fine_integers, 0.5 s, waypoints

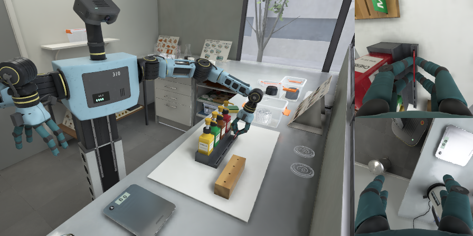R 280 -300 303, 0 0 -100, 83 56 0, 112, tips 19 -66 131, 19 66 131, -19 66 131, -19 -66 131. L 396 572 69, -21 -18 -96, 93 27 -26, 0, tips 19 7 131, 19 -7 131, -19 -6 131, -19 8 131. Base. Camera 956 -351 667, -67 59 -45, 66 76 0
28000,-29957,30301,-14660,-27764,5,11170,1857,-6588,13115,1857,6573,13120,-1857,6574,13119,-1857,-6574,13119,39613,57249,6930,-18076,-24544,4262,0,1871,738,13059,1857,-678,13092,-1857,-625,13058,-1857,804,13058,0,0,0

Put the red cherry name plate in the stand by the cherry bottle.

28016,-29991,30279,-14599,-27807,-23,11170,1857,-6583,13116,1857,6567,13123,-1857,6567,13123,-1857,-6567,13123,39482,57098,6530,-17913,-24088,3545,0,1871,-71,12711,1857,518,12499,-1857,562,12440,-1857,-395,12505,35,-45,5
